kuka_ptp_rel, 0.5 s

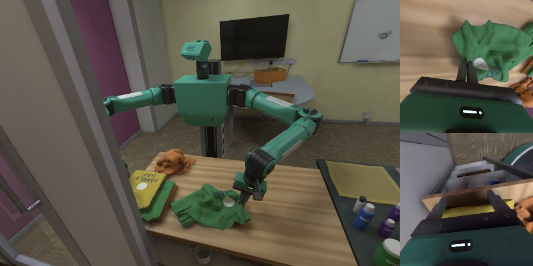R joints 94 41 -103 83 -82 77 -49, 673 -248 847, -1 9 -100, -100 -1 0, 100. L joints 84 51 -87 86 -81 79 -147, 656 302 859, 0 -27 -96, -1 -96 27, 4. Torso joints 542. Base. Camera 1186 332 1458, -83 -28 -48, -28 96 -7

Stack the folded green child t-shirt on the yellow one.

L: PTP_REL {A1 -1.10, A2 4.73, A3 -0.21, A4 1.01, A5 -1.65, A6 0.25, A7 -3.52}
L: GRIP(0.0)
